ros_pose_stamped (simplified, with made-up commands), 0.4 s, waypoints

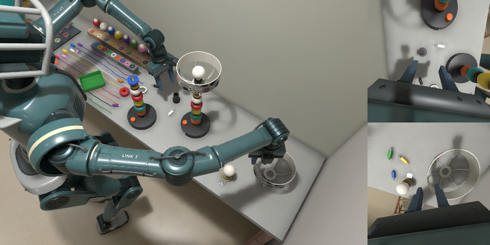R 588 -475 128, 0 0 -100, 84 -54 0, 30. L 486 12 117, 4 -25 -97, -98 -18 0, 54. Base. Camera 159 -678 1026, 27 45 -85, 85 -52 -1
right_pose: {position: {x: 0.5884, y: -0.4752, z: 0.1277}, orientation: {x: 0.878, y: 0.480, z: 0.001, w: 0.001}}
right_gripper: {position: 0.0299}
left_pose: {position: {x: 0.4859, y: 0.0125, z: 0.1169}, orientation: {x: 0.762, y: -0.635, z: 0.097, w: 0.084}}
left_gripper: {position: 0.0537}
base: {forward: 0.0000, left: 0.0000, turn_left: 0.000}

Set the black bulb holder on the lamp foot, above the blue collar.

right_pose: {position: {x: 0.5882, y: -0.4753, z: 0.1278}, orientation: {x: 0.878, y: 0.480, z: 0.001, w: 0.001}}
left_pose: {position: {x: 0.5161, y: -0.0119, z: 0.0955}, orientation: {x: 0.835, y: -0.550, z: 0.023, w: 0.017}}
base: {forward: -0.0001, left: 0.0000, turn_left: 0.000}
